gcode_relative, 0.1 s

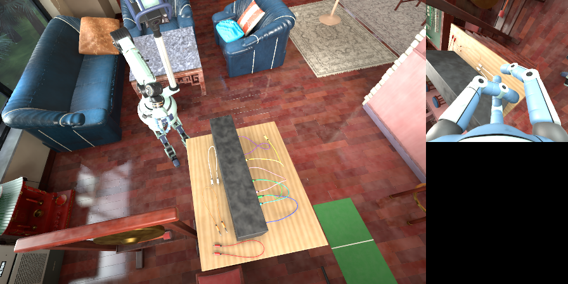R 433 -77 318, 52 -30 -80, -70 39 -60, 24, tips 0 28 103, 13 8 146, -14 8 146. Base. Camera 1189 -120 1254, -47 22 -86, 56 82 -9

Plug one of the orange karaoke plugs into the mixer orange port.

G91 G1 X0.0 Y0.0 Z0.0 A0.0 B0.0 C0.0 S23.7
M100 (base) 0.6 -5.2 0.2
